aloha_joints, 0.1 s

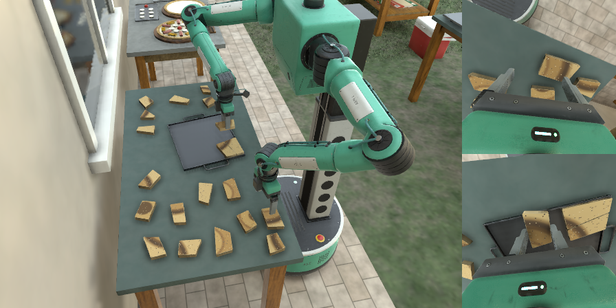R joints 81 22 -116 122 -113 70 -80, 369 -44 66, 0 0 -100, -10 99 0, 48. L joints 85 90 -125 131 61 -61 -120, 310 421 63, 0 -1 -100, -19 98 -1, 102. Torso joints 774. Base. Camera 577 1218 1039, -13 -73 -67, -98 19 -1
[1.487, 1.570, -2.190, 2.292, 1.065, -1.059, -2.100, 0.93, 1.422, 0.383, -2.028, 2.122, -1.975, 1.223, -1.402, 0.44, 0.774, 0.000, 0.000, 0.000]

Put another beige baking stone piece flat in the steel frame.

[1.464, 1.636, -2.179, 2.247, 1.077, -1.031, -2.389, 0.93, 1.423, 0.302, -2.025, 2.055, -1.949, 1.204, -1.557, 0.35, 0.774, 0.000, 0.000, 0.000]
